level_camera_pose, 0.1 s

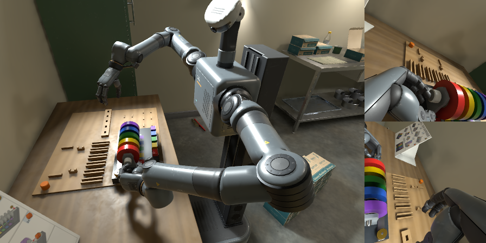R -321 458 855, -5 100 2, -55 -1 -83, 62, tips 17 8 124, 27 86 125, 6 87 124, -13 40 66. L -174 589 551, -8 33 94, 95 -25 17, 24, tips 17 -26 124, 25 -67 124, 6 -67 124, -13 -40 66. Base. Camera 673, 1 56 83, 100 -2 0
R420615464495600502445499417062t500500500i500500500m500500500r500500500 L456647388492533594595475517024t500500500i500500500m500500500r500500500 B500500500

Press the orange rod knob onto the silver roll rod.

R413620451489599504447497415046t500508500i499492500m500492500 L456647388492533594595475517025
